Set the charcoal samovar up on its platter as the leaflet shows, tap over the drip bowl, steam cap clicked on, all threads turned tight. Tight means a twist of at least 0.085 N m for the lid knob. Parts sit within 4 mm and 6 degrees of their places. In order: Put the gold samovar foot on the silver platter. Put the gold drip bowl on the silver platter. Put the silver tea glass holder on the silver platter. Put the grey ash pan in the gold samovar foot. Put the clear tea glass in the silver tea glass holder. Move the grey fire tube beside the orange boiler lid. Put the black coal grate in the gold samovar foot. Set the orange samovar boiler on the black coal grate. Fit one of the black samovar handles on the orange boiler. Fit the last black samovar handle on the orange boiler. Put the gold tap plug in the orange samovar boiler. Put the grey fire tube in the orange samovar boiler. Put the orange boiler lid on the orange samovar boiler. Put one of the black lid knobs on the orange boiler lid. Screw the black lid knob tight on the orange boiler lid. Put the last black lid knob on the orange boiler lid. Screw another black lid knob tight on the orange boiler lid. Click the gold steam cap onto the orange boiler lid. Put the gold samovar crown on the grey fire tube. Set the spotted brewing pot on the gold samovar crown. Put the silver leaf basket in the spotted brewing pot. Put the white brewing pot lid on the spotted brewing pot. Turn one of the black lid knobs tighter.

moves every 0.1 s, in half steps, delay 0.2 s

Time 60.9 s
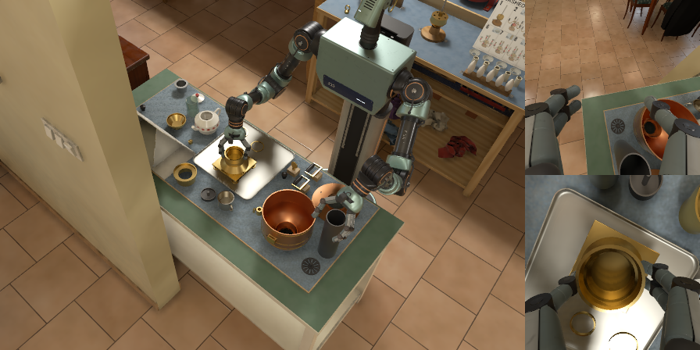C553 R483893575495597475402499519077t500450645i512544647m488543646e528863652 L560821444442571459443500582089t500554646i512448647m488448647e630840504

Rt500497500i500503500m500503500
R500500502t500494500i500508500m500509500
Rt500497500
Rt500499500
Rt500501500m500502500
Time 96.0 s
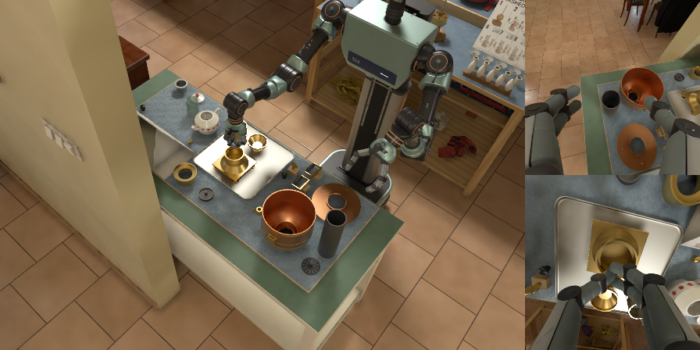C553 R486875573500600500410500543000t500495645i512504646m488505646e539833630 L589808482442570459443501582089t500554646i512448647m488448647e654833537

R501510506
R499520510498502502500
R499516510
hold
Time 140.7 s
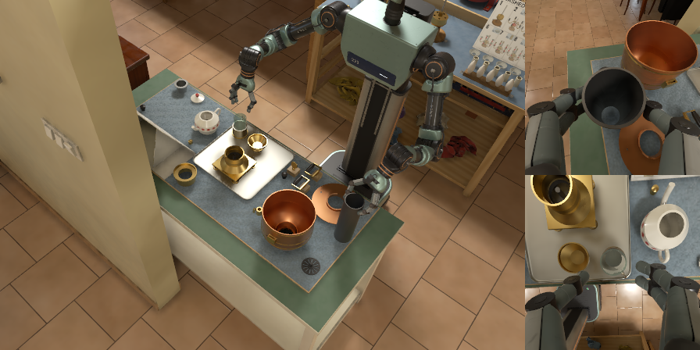C553 R491870626485597482425500566065t500458645i512540646m488540646e531842704 L595857488442571460444500583066t500543645i512461647m488461647e679858557

L504506504
L502508504
L502508504500500498500
L502508502
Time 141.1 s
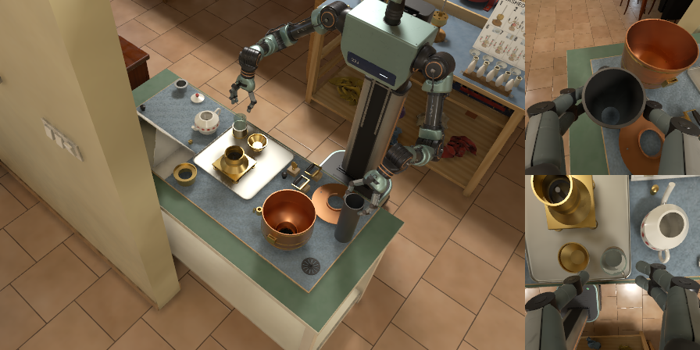C553 R491870626485597482425500566065t500458645i512540646m488540646e531842704 L595858489442571460444500583066t500543645i512461647m488461647e679858558

L502508502
L502506502
hold
hold
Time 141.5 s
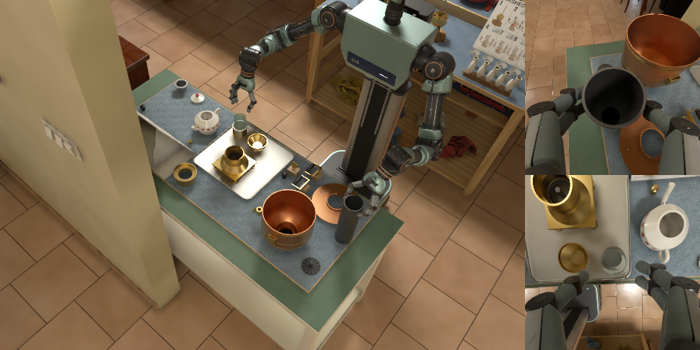C553 R491870626485597482425500566065t500458645i512540646m488540646e531842704 L595860489442571460444500583066t500543645i512461647m488461647e679859559

hold
L502496502
hold
hold
hold
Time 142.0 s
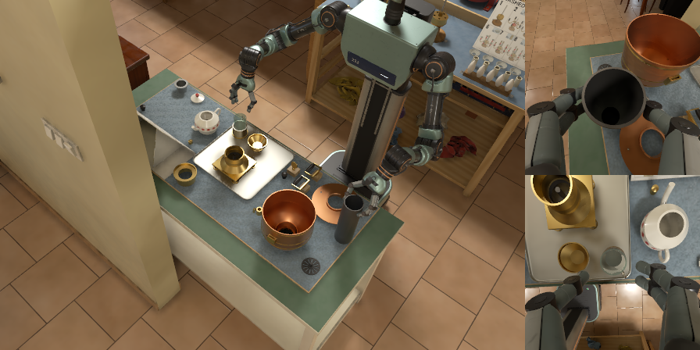C553 R491870626485597482425500566065t500458645i512540646m488540646e531842704 L595860489442571460444500583066t500543645i512461647m488461647e679859559

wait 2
L500500500t500477496i500518497m500519497
Lt500490499i500508499m500508499
Lt500501500i500499500m500499500
Lt500502500i500498500m500498500
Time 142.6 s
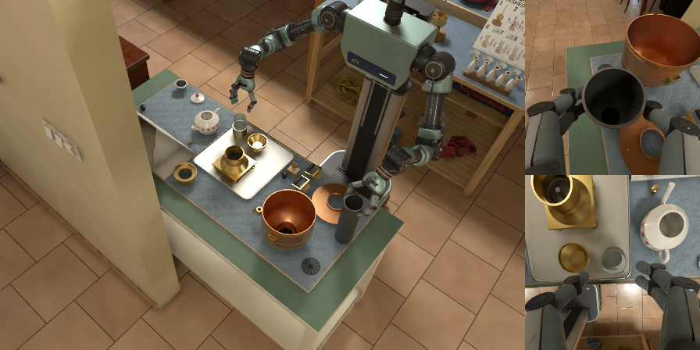C553 R491870626485597482425500566065t500458645i512540646m488540646e531842704 L595860489442571460444500583066t500543645i512461647m488461647e679859559

Lt500503500i500497500m500497500
L502498502t500503500i500497500m500497500
Lt500505500i500494500m500493500
Lt500502500
Lm500496500
Lm500499500
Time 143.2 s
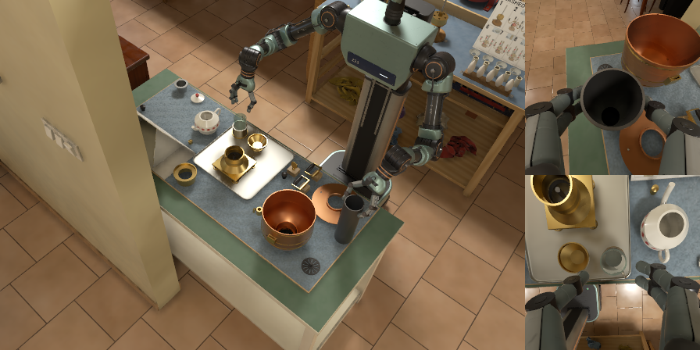C553 R491870626485597482425500566065t500458645i512540646m488540646e531842704 L595860489442571460444500583078t500549645i512455647m488454647e679859559

hold
L511486507
L524470515
L533462520
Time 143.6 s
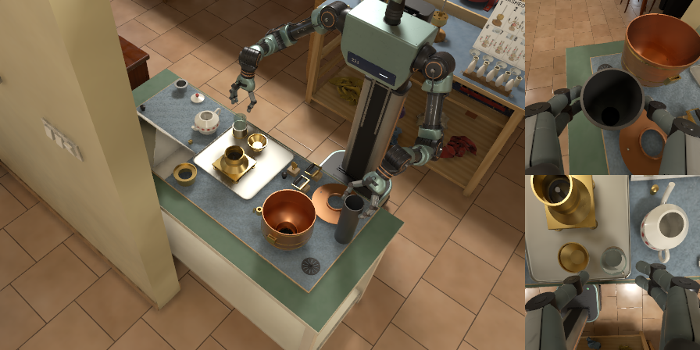C553 R491870626485597482425500566065t500458645i512540646m488540646e531842704 L596859489442571460444500583080t500549645i512453647m488452647e680859559

L535460522
L530458519
L522454516
L513452509
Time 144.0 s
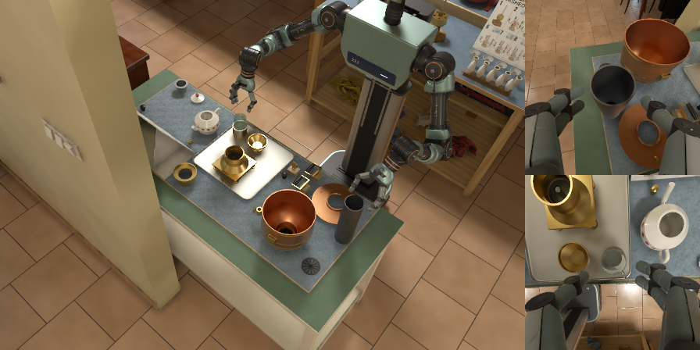C553 R491870626485597482425500566065t500458645i512540646m488540646e531842704 L602851494442571460444500583080t500549645i512453647m488452647e689855555

L506454503
L502470502
L502488502
hold
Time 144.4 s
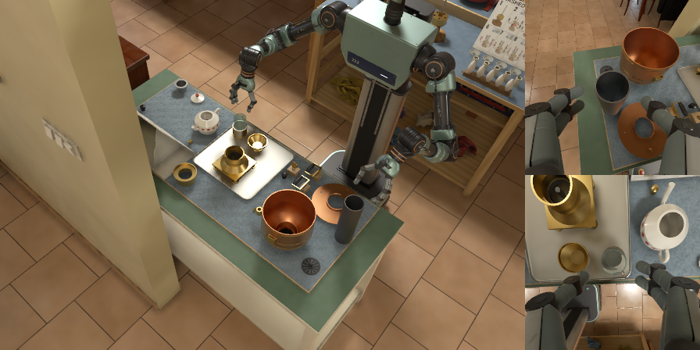C553 R491870626485597482425500566065t500458645i512540646m488540646e531842704 L604842495442571460444500583080t500549645i512453647m488452647e690851550

hold
hold
B504497500
B512489500
B522480500
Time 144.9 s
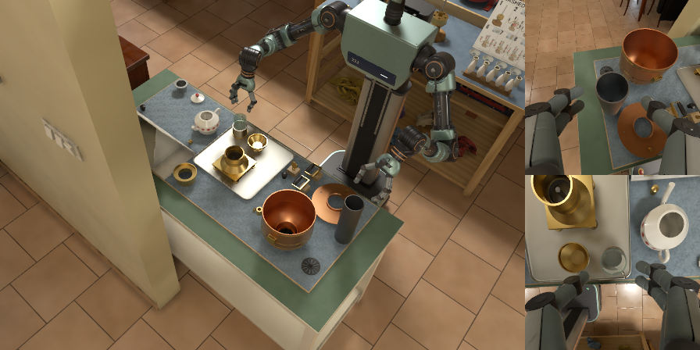C553 R491870626485597482425500566065t500458645i512540646m488540646e531842703 L604842495442571460444500583080t500549645i512453647m488452647e689851549

B531472500
B538466499
B543462499
B545460500
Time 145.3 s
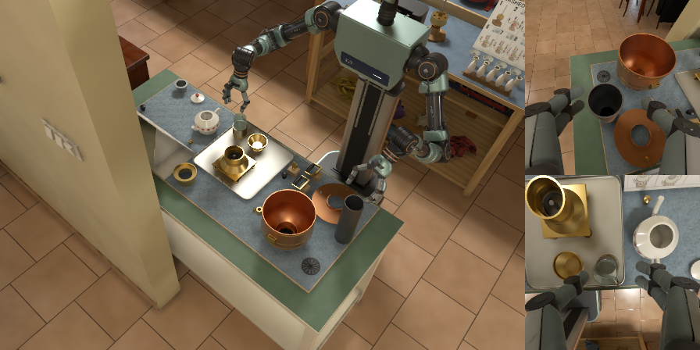C553 R477869624485597482425500566065t500458645i512540646m488540646e514842701 L590842493442571460444500583080t500549645i512453647m488452647e672852547

B546459500
B544460499
B540464499
B535469500
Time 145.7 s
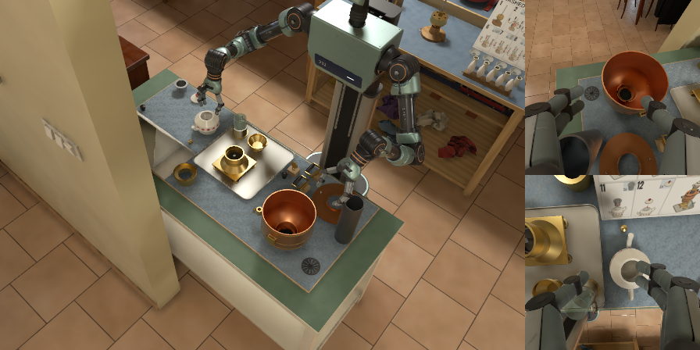C553 R450870621485597482425500566065t500458645i512540646m488540646e487842698 L562842489442571461444500583080t500549645i512453647m488452647e646851544

B527476500
B518484500
B508493500
hold
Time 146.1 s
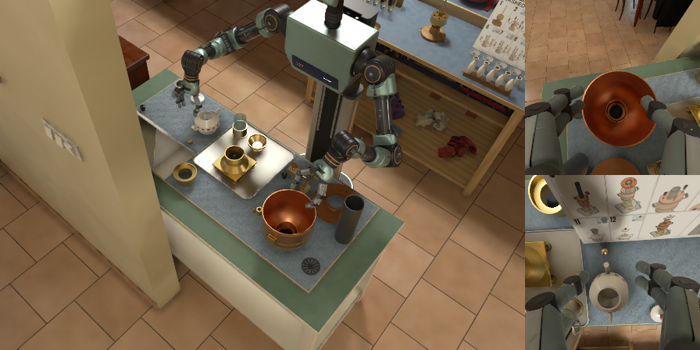C553 R431870619486597482425501566065t500458645i512540646m488540646e471842696 L543842487442572461444501583080t500549645i512453647m488452647e630851542

hold
hold
hold
hold
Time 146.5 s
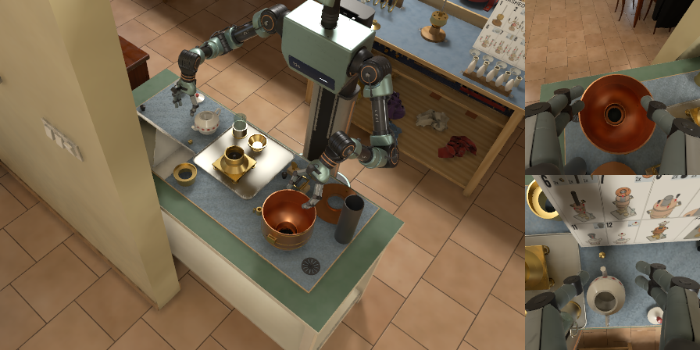C553 R431869619485597482425500566065t500458645i512540646m488540646e470842696 L543842487442571460444500583080t500549645i512453647m488452647e629851542

hold
hold
hold
hold
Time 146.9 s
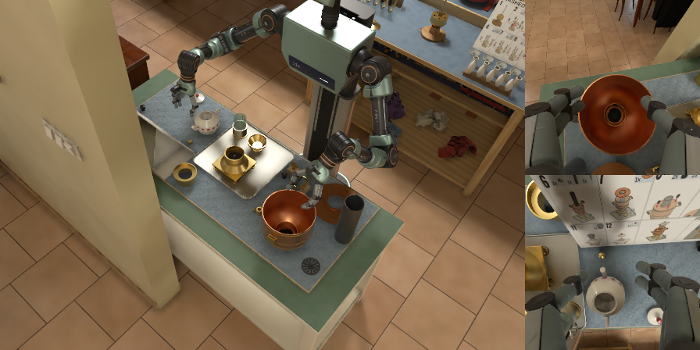C553 R430870619485597482425500566065t500458645i512540646m488540646e470842696 L542842487442571461444500583080t500549645i512453647m488452647e629851542

L508508479499500494500t500497500i500502500m500502500
L511518456498498486500t500496500i500503500m500503500
L514522450498498484500t500488500i500509500m500509500
L518524450498500484500t500497500i500505500m500505500
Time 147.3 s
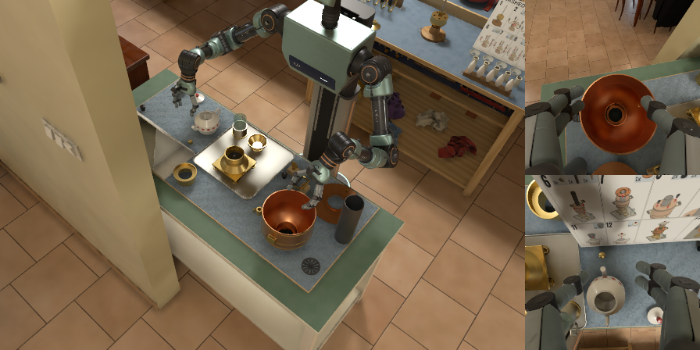C553 R430870619485597482425500566065t500458645i512540646m488540646e470842696 L543844484445573460444502583078t500548645i512453647m488453647e627851540

L520524449500500482500t500497500i500505500m500505500
L522528449500500480500t500495500i500505500m500505500
L523530451502502480500t500485498i500510499m500510499
L525534451503502477500t500495500i500505500m500505500
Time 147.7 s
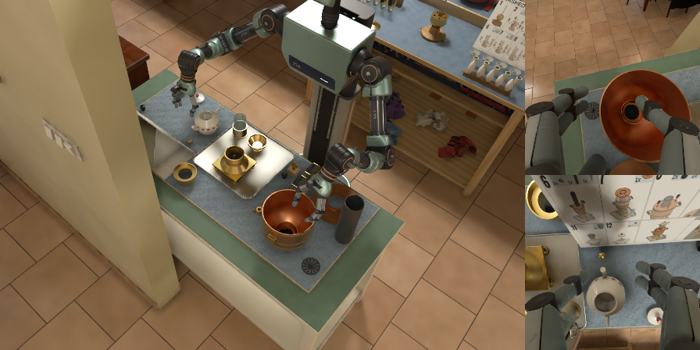C553 R430870619485597482425500566065t500458645i512540646m488540646e470842696 L547850472455580460445510583065t500541646i512460647m488459647e622849538

L528538450505504475500t500499500
L531542452507508473500t500495500i500505500m500505500
L529546458511512471500t500498500i500503500m500503500
L530552464512514468500t500496500i500503500m500503500
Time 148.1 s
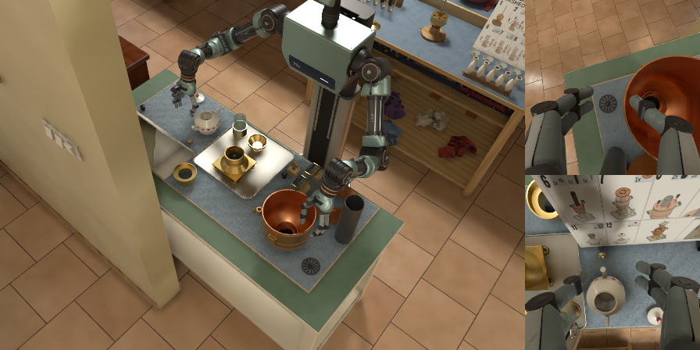C553 R430870619485597482425500566065t500458645i512540646m488540646e470842696 L553858461468588464450516585051t500534645i512466647m488465646e616846534

L529556474517518470500t500489498i500509499m500509499
L528562485521524469500t500496500i500505500m500505500
L524558495521526473500t500499501i500504500m500504500
L515554504520526480500t500497500i500503500m500503500
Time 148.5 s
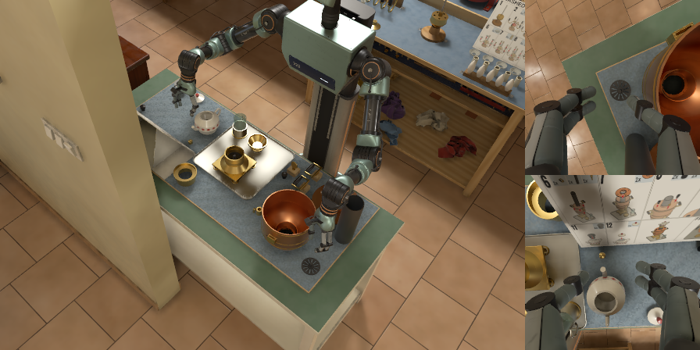C553 R430870619485597482425500566065t500458645i512540646m488540646e470842696 L559869455484596476463516591040t500527645i512471646m488470646e609842531

L505552509517522486500t500488497i500509498m500509498
L495554513513520490500t500496500i500504500m500504500
L491552511509516493500i500503501m500503501
L489544511507514495500t500500501i500501501m500501501
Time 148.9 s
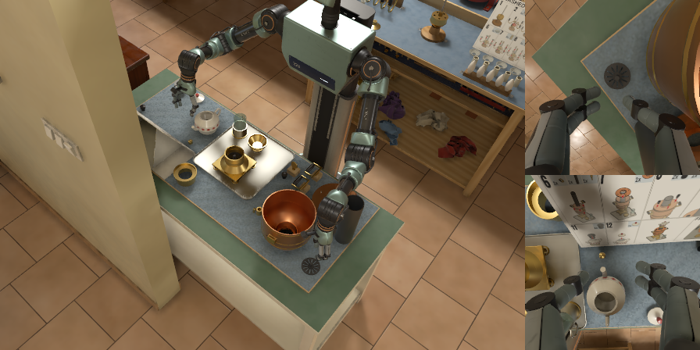C553 R430870619485597482425500566065t500458645i512540646m488540646e470842696 L562882455497600494483505598026t500521644i512477646m488477646e601837528

L495524509t500493498i500505499m500505499
Lt500501501i500501500m500501500
L502498502500500500500
Li500498501
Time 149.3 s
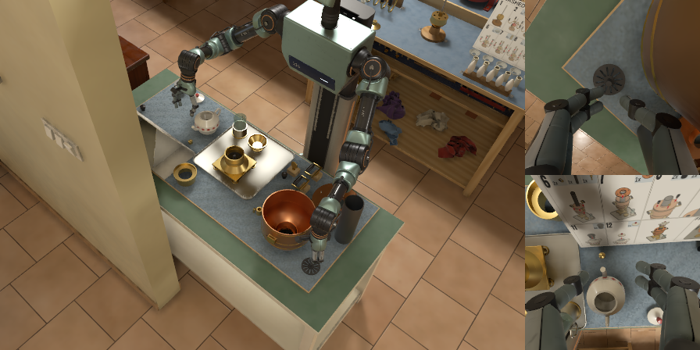C553 R430870619485597482425500566065t500458645i512540646m488540646e470842696 L560892457500600500493500600017t500516644i512482646m488481646e597836528

hold
L500502502
L498526498
L495550494
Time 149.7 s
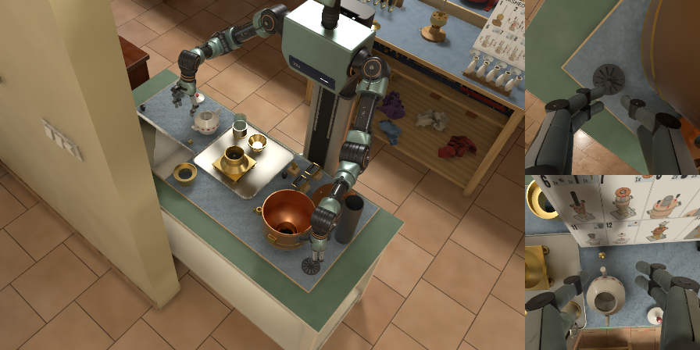C553 R430870619485597482425500566065t500458645i512540646m488540646e470842696 L560892457500600500493500600022t500520646i512481647m488481646e596836528

L495556494
L500552498
L502542502
L502528502
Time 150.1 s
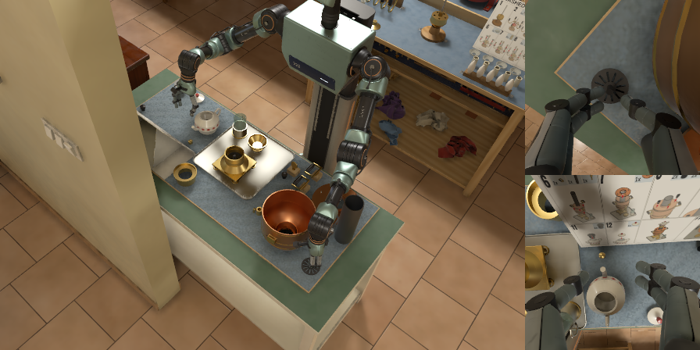C553 R430870619485597482425500566065t500458645i512540646m488540646e470842696 L559902456500600501493499600023t500520646i512481647m488481646e592832527

L500512502
hold
L502498504
Lt500495500i500505500m500504500
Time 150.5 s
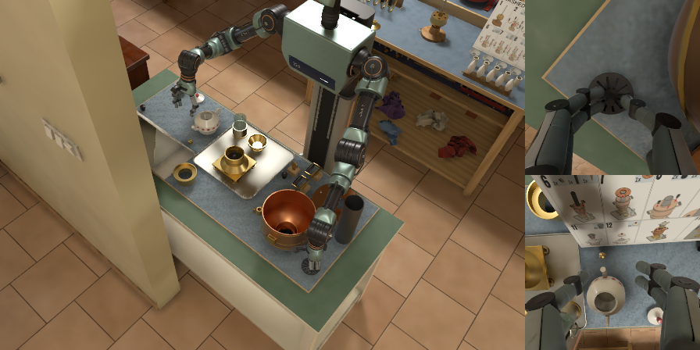C553 R430870619485597482425500566065t500458645i512540646m488540646e470842696 L559908456500600500493500600023t500520646i512481647m488481646e591830526

hold
Lt500494500i500506500m500505500
Lt500494500i500506500m500505500
Lt500494500i500506500m500505500
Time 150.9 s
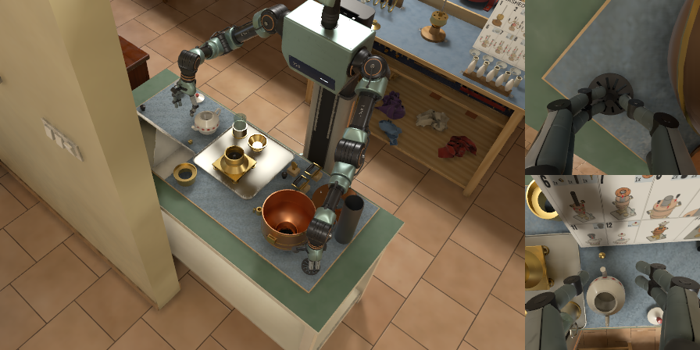C553 R430870619485597482425500566065t500458645i512540646m488540646e470842696 L559908456500600500493500600015t500516646i512484647m488484646e591831527

Lt500494500i500506500m500505500
Lt500494500i500506500m500505500
Lt500499500i500503500m500501500
Lt500496498i500502499m500503499
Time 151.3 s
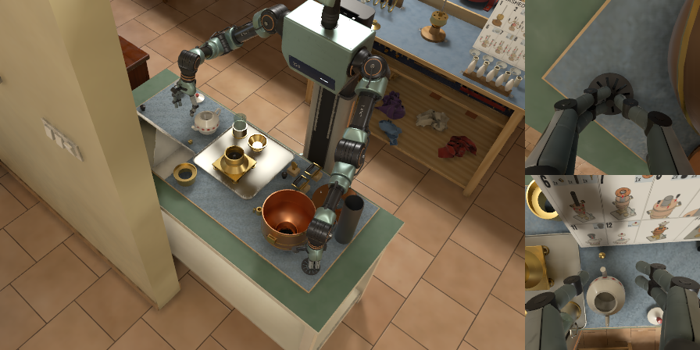C553 R430870619485597482425500566065t500458645i512540646m488540646e470842696 L559908456500600500493500600003t500510646i512491647m488488647e591831527

Lt500496497i500501498m500503498
Lt500494498i500503499m500506498
hold
Li500502500
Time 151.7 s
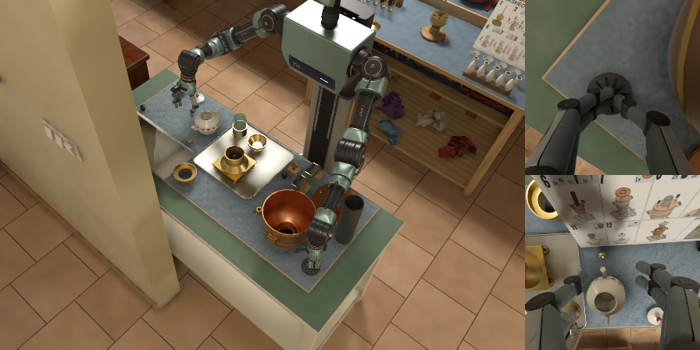C553 R430870619485597482425500566065t500458645i512540646m488540646e470842696 L559908456500600500493500600001t500509646i512494646m488488647e591831527

Lt500495498
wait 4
L502496504
hold
L502498504
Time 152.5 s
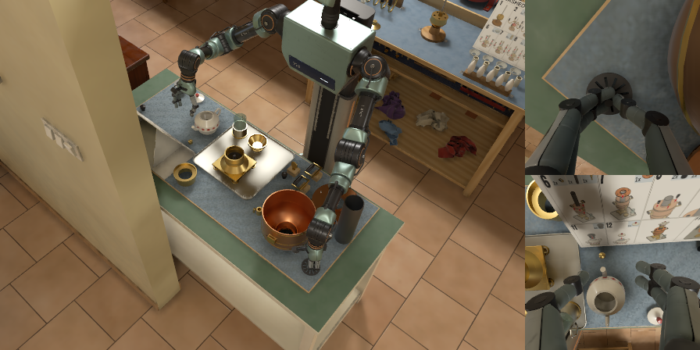C553 R430870619485597482425500566065t500458645i512540646m488540646e470842696 L559908456500600500493500600000t500508646i512495646m488488647e591831527

Li500499500
hold
L502488504
L502474504t500496498
L502466502m500505498
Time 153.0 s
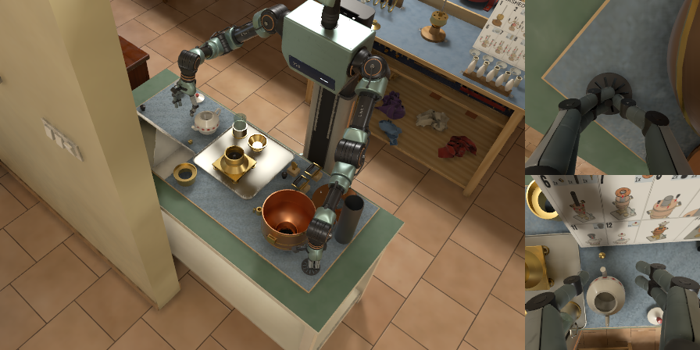C553 R430870619485597482425500566065t500458645i512540646m488540646e470842696 L559908456500600500493500600000t500508646i512494646m488488647e592832527

L502462502t500497499
L502470504
L502484504
hold
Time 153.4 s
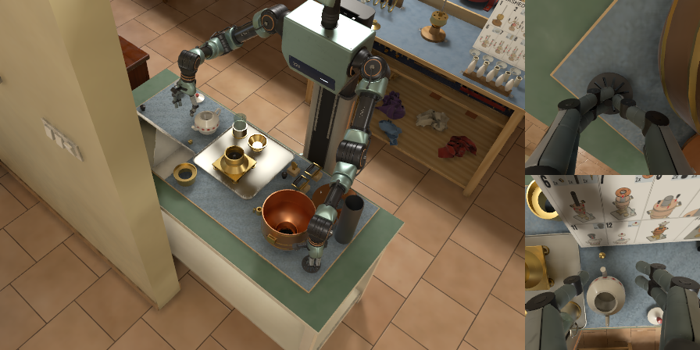C553 R430870619485597482425500566065t500458645i512540646m488540646e470842696 L559901456500600500493500600000t500508646i512494646m488488647e594834528

hold
L502498502
hold
L502494500500498500500
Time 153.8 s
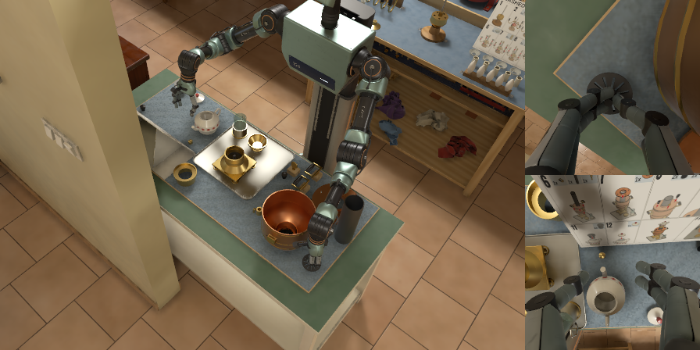C553 R430870619485597482425500566065t500458645i512540646m488540646e470842696 L559900456500600500493500600000t500508646i512494646m488488647e594834528

L501472490498492498500
L500448480497488494500
L491426477499488492500
L482414480499490492500
L470408487500494496500
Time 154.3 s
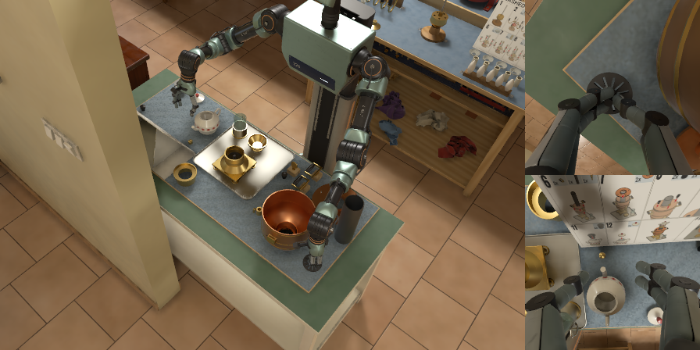C553 R430870619485597482425500566065t500458645i512540646m488540646e470842696 L559893453503600499487501599000t500508646i512494646m488488647e590827525

L464414498502500500500
L452416506500506504500
L445422512501510506500
L444430519501510506500
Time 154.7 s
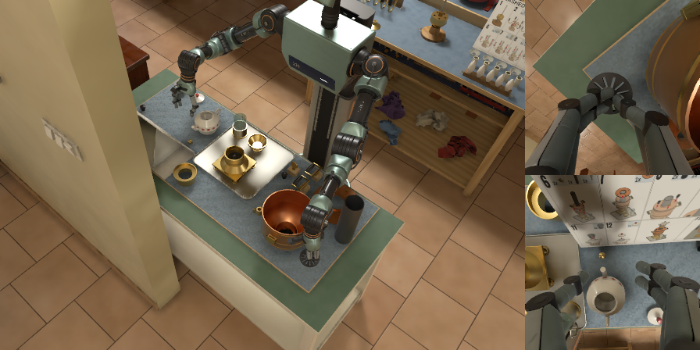C553 R430870619485597482425500566065t500458645i512540646m488540646e470842696 L551874450505600500484501599000t500508646i512494646m488488647e583815522

L446438522501510506500
L454454521
L464468520500504502500
L482484514500502502500
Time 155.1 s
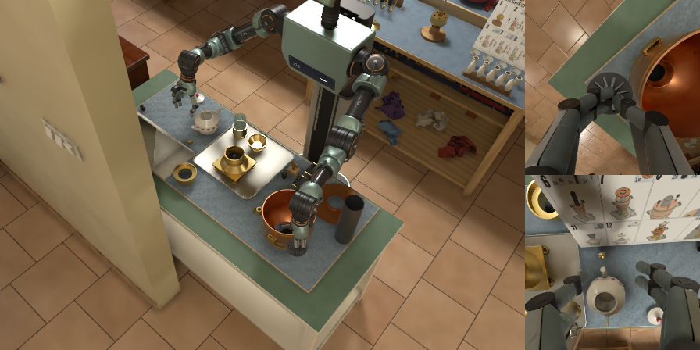C553 R430870619485597482425500566065t500458645i512540646m488540646e470842696 L540862453501600500491500600000t500508646i512494646m488488647e579809522

hold
hold
hold
hold
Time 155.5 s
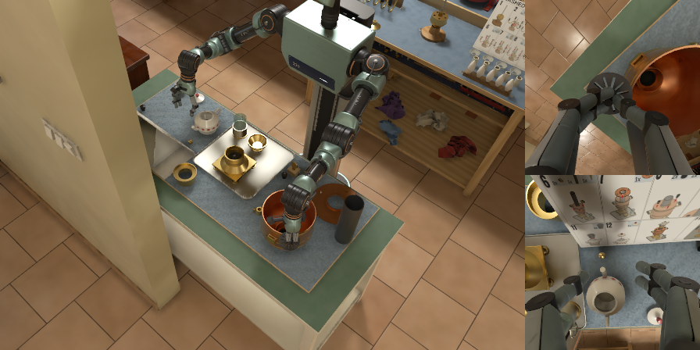C553 R430870619485597482425500566065t500458645i512540646m488540646e470842696 L534858455500600500493500600000t500508646i512494646m488488647e576807523

hold
L504498504
hold
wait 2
B499498500
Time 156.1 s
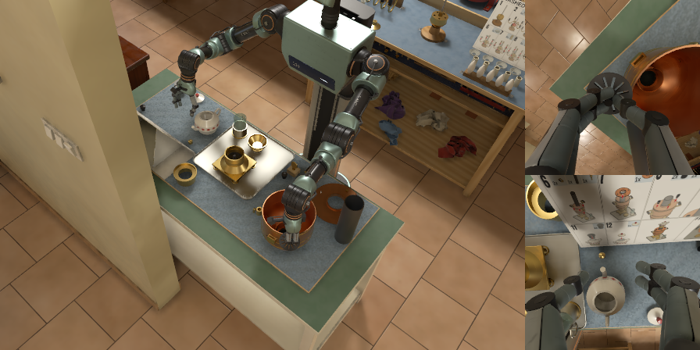C553 R430870619485597482425500566065t500458645i512540646m488540646e470842696 L535858455500600500492500600000t500508646i512494646m488488647e576807523

B494492500
B487483500
B480473500
B475465501
B470458501
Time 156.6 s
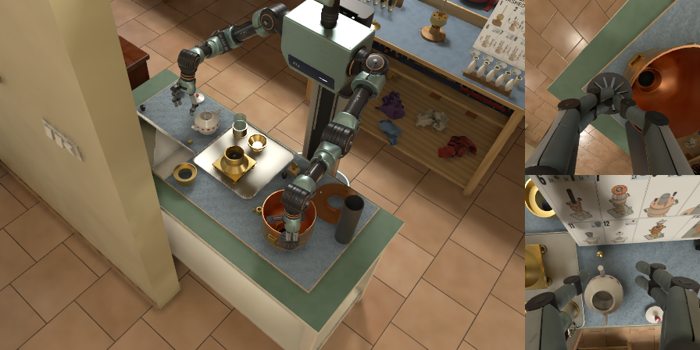C553 R429870622485597483425500566065t500458645i512540646m488540646e469842701 L534859458500600501492499600000t500508646i512494646m488488647e575807528

B466453500
L503498506 B463449500
B463448501
B462447501
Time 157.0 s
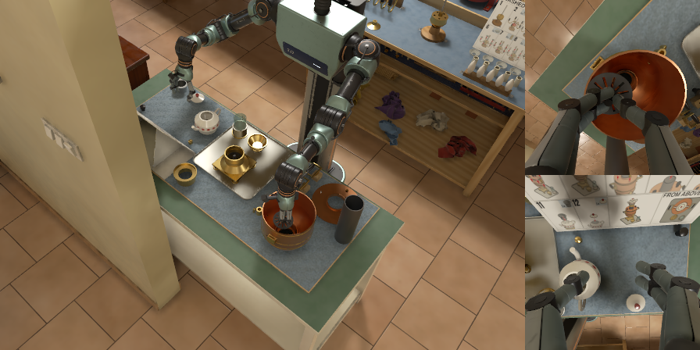C553 R423870647485597483425500566065t500458645i512540646m488540646e463841728 L528858484500600500492500600000t500508646i512494646m488488647e569807555

B462447500
B464449500
B467455500
B471460500
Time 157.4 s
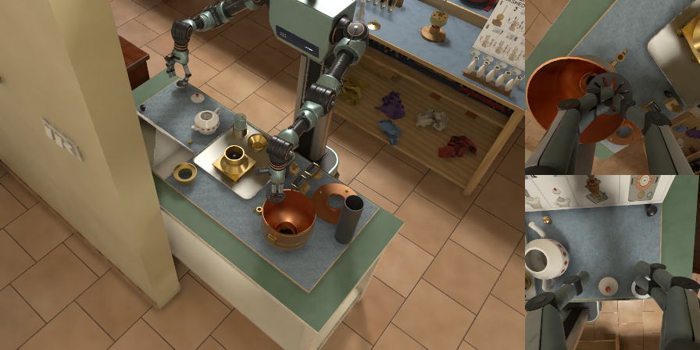C553 R417870675485597482425500566065t500458645i512540646m488540646e456842755 L522858511500600500492500600000t500508646i512494646m488488647e562807583

B477468501
B483476501
B489485500
hold
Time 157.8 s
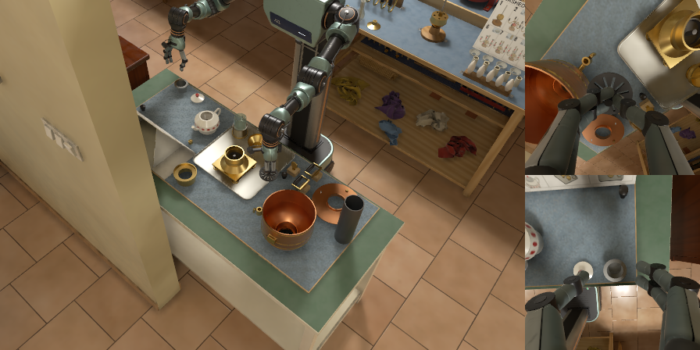C553 R412870695485597482424501565065t500458645i512540646m488540646e452842772 L517857532500600500492500600000t500508646i512494646m488488647e558807600

hold
hold
hold
hold
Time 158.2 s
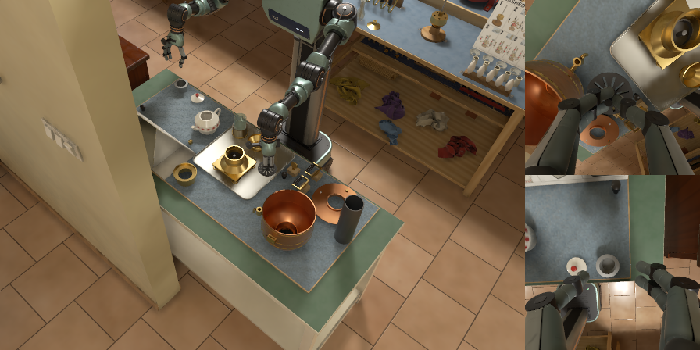C553 R411870697485597482424500566065t500458645i512540646m488540646e451842774 L517858534500600500492500600000t500508646i512494646m488488647e558807602

hold
hold
hold
hold
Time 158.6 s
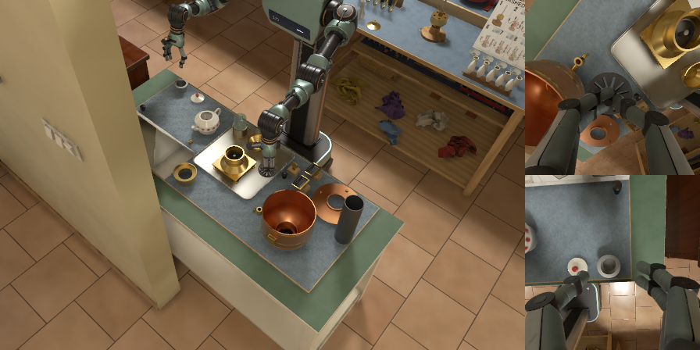C553 R411870697485597482424500566065t500458645i512540646m488540646e451842775 L517858534500600500492500600000t500508646i512494646m488488647e558807602

hold
L487508526
L468520550
L455532566
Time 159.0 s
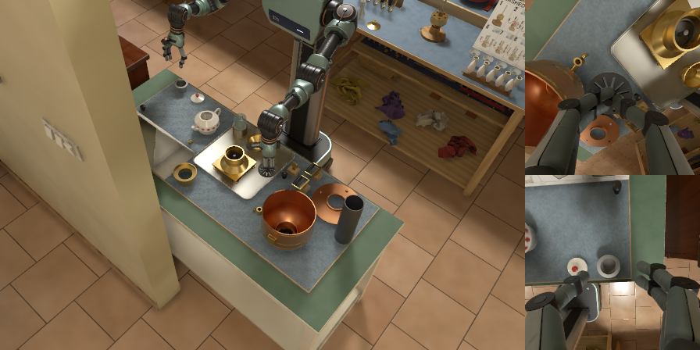C553 R411870697485597482424500566065t500458645i512540646m488540646e451842775 L516858534500600500492500600000t500508646i512494646m488488647e557810603

L448536572
L444540577
L444538577
L444538577
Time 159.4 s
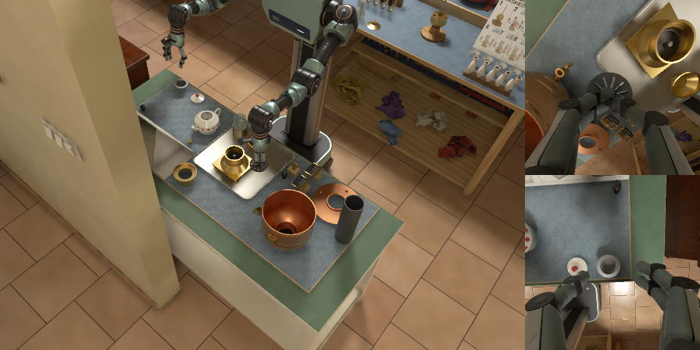C553 R411870697485597482424500566065t500458645i512540646m488540646e451842775 L505866548500600500492500600000t500508646i512494646m488488647e553823612

L446536575500502498500
L446536573
L450532568
L462526557
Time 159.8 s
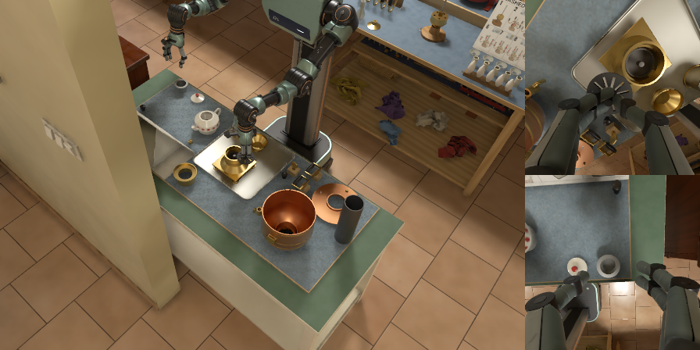C553 R411870697485597482424500566065t500458645i512540646m488540646e451842775 L492875565501600500493500600000t500508646i512494646m488488647e546830623

L473520541
L486510522
hold
hold
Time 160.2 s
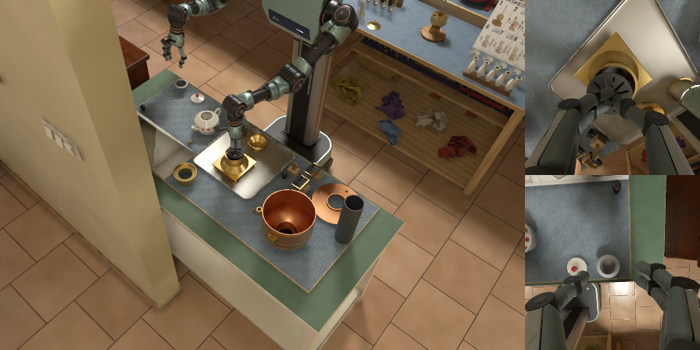C553 R411870697485597482424500566065t500458645i512540646m488540646e451842775 L484880576501600500493500600000t500508646i512494646m488488647e542832629

hold
hold
hold
L504496498
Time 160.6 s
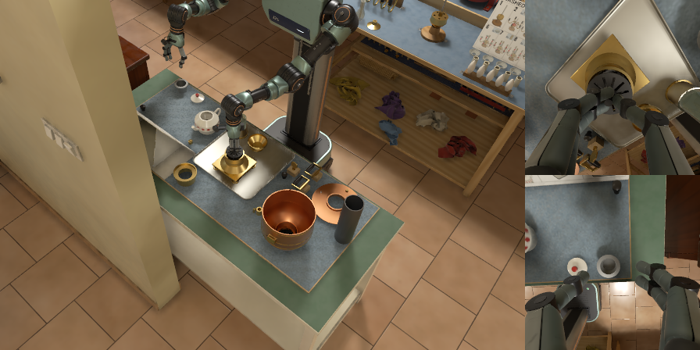C553 R411870697485597482424500566065t500458645i512540646m488540646e451842775 L484881576501600500493500600000t500508646i512494646m488488647e542832629

hold
hold
hold
L502500502
L502504502
